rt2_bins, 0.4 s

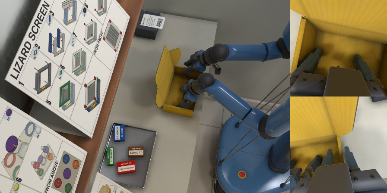R 504 -90 956, 59 -3 -80, -3 -100 1, 34. L 504 45 900, 44 -1 -90, -3 -100 0, 94. Base. Camera 429 879 2506, 13 -44 -89, -97 -23 -3

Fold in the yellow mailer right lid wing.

0 132 109 151 140 124 168 114 128 128 128 128 128 128 1 128 128 128
